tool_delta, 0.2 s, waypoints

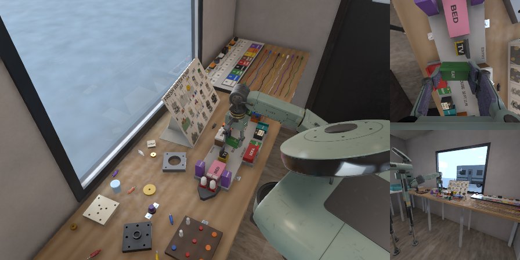R 169 882 871, 0 100 0, -78 0 62, 55. Base. Camera 1814, 0 69 73, 100 0 0

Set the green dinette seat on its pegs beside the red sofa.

R438480502500500488490 B500500500
